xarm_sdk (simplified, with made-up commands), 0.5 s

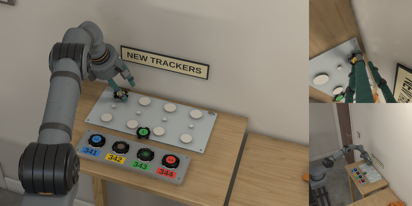R 799 123 31, 36 -21 -91, 89 38 26, 52. Base. Camera -305 -361 1104, 69 23 -69, 33 -94 1
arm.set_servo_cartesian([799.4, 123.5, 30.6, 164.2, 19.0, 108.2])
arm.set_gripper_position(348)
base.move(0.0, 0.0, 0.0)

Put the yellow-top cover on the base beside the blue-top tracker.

arm.set_servo_cartesian([731.5, 95.8, 58.6, 164.4, 18.7, 101.3])
arm.set_gripper_position(332)
base.move(0.0, -0.1, 0.0)
